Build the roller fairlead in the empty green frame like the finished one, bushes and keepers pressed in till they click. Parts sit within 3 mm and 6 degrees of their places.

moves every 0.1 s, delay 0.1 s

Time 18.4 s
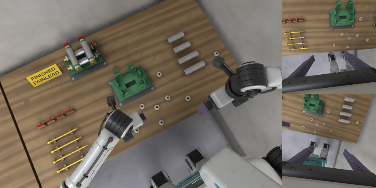C577 R559700291500600500586500551128e633646290 L479725268500600500586500551128e439670205

hold
R500497500 L500497500
R500490500e500491500 L500490500e500491500
R500483500e500482500 L500483500e500482500
R500480500e500478500 L500480500e500478500
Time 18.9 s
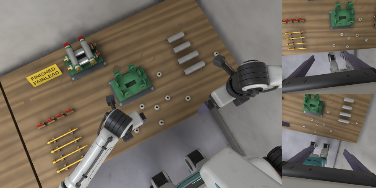C577 R559696291500600500586500551128e633642290 L479721268500600500586500551128e439666205

R500483500e500481501 L500483500e500481500
R500490500e500488501 L500489500e500489500
hold
L500500500
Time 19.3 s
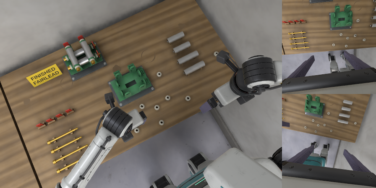C577 R559691291500600500586500551128e633637290 L479716268500600500586500551128e439660205

hold
hold
hold
B500500506
B500500516
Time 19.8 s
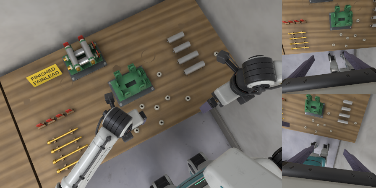C577 R559691291500600500586500551128e633637290 L479716268500600500586500551128e439661205

B500500528
L499500499 B500500538
B500500548
R499500499 B500500557
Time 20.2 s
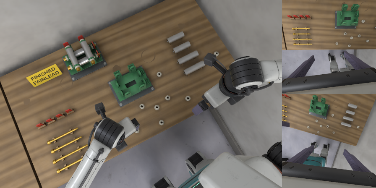C577 R548691290500600500580500560128e622637298 L471716257500600500580500560128e439661190

B500500564
B500500570
L500500499 B500500574
B500500577
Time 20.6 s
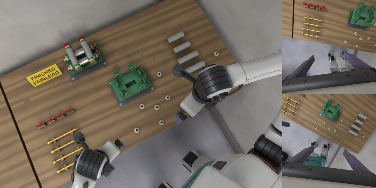C577 R529691284500600500565500576128e599637307 L461716236500600500565500576128e444661164

R499499500 B500500578
B500500577
R500500500 B500500574
B500500570
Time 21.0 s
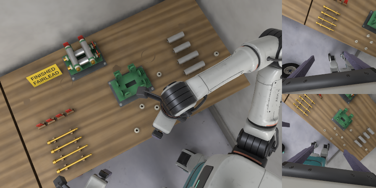C577 R510691274500600500546500589128e573636312 L455716211500600500546500589128e455661137

B500500564
B500500556
B500500548
R501500501 L500500501 B500500538
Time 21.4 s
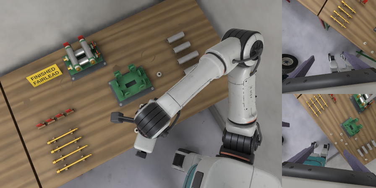C577 R497691263500600500530500595128e553636312 L454716192500600500530500596128e467661119

B500500527
B500500516
R501500501 L500500501 B502500506
B510500500
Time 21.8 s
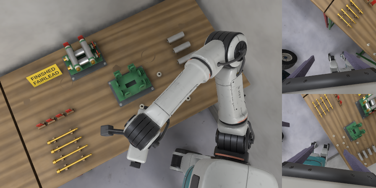C577 R494691259500600500524500597128e546637312 L455716186500600500524500597128e472661114

B524500499
B539500500
B551500501
B557500501
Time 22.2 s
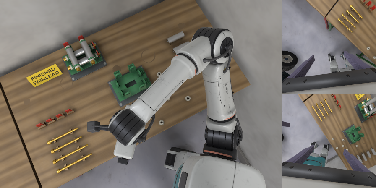C577 R479691263500600500524500597128e532637316 L440716190500600500524500597128e457661117

B557500500
R500500500 B553500500
B545500500
B533500500
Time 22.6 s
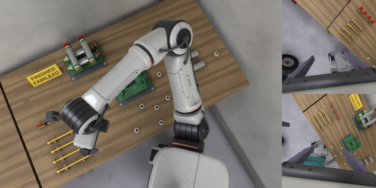C577 R456691269500600500524500597128e509637321 L417716196500600500524500597128e434661123

B519500500
B506500499
B499500492
B498500483
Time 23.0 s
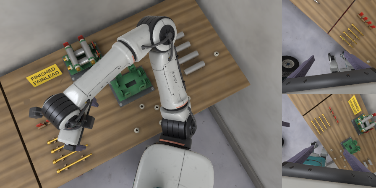C577 R452691271500600500525500597128e505637322 L412716197500600500525500597128e429661125

B499500473
L499500502 B500500464
R500500501 B501500455
B501500447
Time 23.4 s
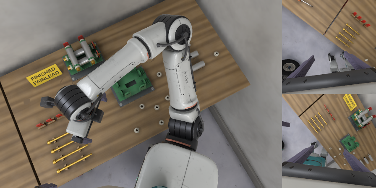C577 R459691278500600500535500594128e518637324 L412716209500600500535500594128e421660136

R501500501 B500500440
L500500501 B500500434
B500500429
B500500425
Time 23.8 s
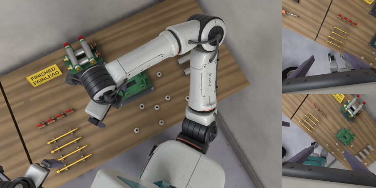C577 R475691289500600500553500585128e541637322 L414716231500600500553500585128e408660157

B500500422
B500500420
L500500500 B500500419
B500500420
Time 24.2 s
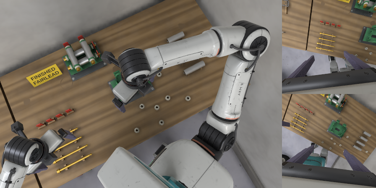C577 R492691297500600500570501572128e561637317 L421716254500600500570500572128e401660179

B500500422
B500500425
B500500429
B500500435
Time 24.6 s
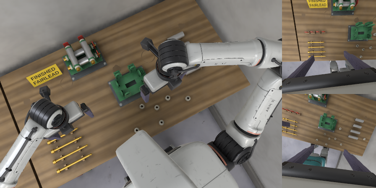C577 R516691302499600500586501551128e591637301 L437716278500600500586500551128e397660215

B500500441
B500500448
B500500455
B500500464
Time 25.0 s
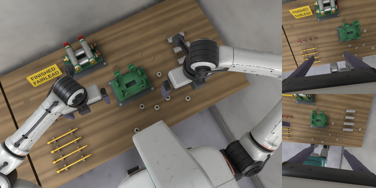C577 R532691301499600500593501537128e605637289 L449716291500600500593500537128e400660235

R499500500 L499500499 B500500473
B500500482
hold
R499500500
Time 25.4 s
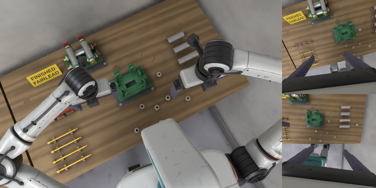C577 R537691301499600500595501531128e609637284 L454716295500600500595500531128e402661242

L499500500
hold
hold
hold
L504505501500500500460
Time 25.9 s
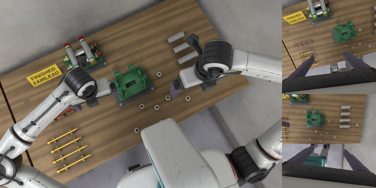C577 R536691301500600500595500531128e609637284 L453716295500600500595500531128e402661242

L510512502500500500460
L518523504500500500460
L525531505
L529536505500500500460
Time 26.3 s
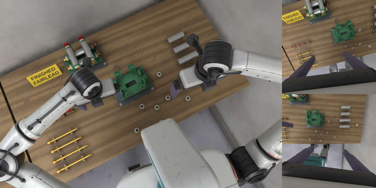C577 R536691301500600500595500531128e609637284 L459723296500600500595500531101e404663247

L530538506500500500460
L531539506500500500463e517510523
L532539506
L532538506
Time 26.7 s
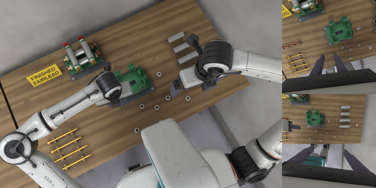C577 R536691301500600500595500531128e609637284 L473740298499600499595501531034e412668258

L531538507501500499500
L531539507
L530539506
L526536505e523516517
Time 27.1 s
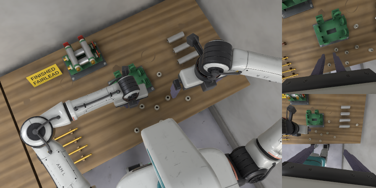C577 R536691301500600500595500531128e609637284 L486757301500600500595500531034e423677268

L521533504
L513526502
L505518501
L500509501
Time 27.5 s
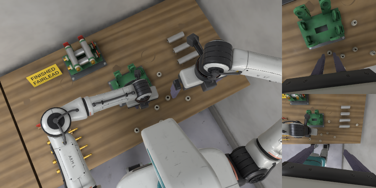C577 R537691301500600500595500531128e609637284 L494770302500600500595500531034e429682272

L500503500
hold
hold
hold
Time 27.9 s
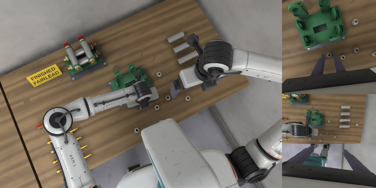C577 R537691301500600500595500531128e609637284 L494772302500600500595500531034e429683272

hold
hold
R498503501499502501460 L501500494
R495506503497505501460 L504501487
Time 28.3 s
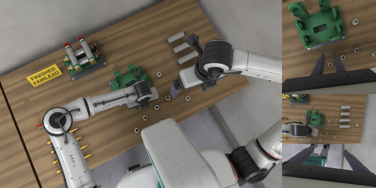C577 R536691301499600500595501531128e609637284 L494772302500600500595500531034e428683272

R491512506494510502460 L507503478
R487516509492513503460 L508505472
R486518510491515504460 L507507476e503499501
R485519510491516504460 L505509483
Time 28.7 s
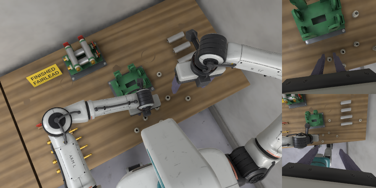C577 R532697304495599490599506515088e606640289 L497773292500600500595500531034e429683272

R484519510491516504460 L503510492
R484519510491515504473e494507510 L501510497499501500466
R484519511491515504500 L500506500
R485518511491516504500 L500502500500500500500
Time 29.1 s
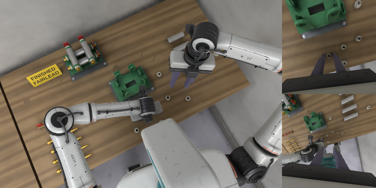C577 R525705308486597478599512490042e604643294 L498777289500600500595500531034e429684273

R485519511491516504500
R484518510491516504500
R484518511491516504500
R484518512492516504500
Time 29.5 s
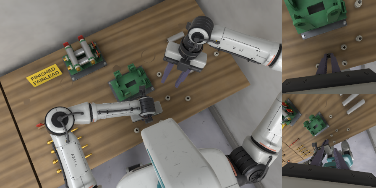C577 R518713313474592470592514465042e602649299 L498777289500600500595500531015e429684272

R484518511491515504500e497511508
R484518511491515504500
R483518512491516504500
R484518512491516504500
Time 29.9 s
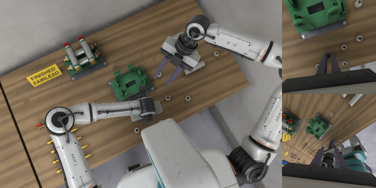C577 R511721318462585465581513442042e601655303 L498777289500600500595500531015e429685272

R484518512491516504500
R484518513491516504500
R484518513491516504500
R484518512492515504500
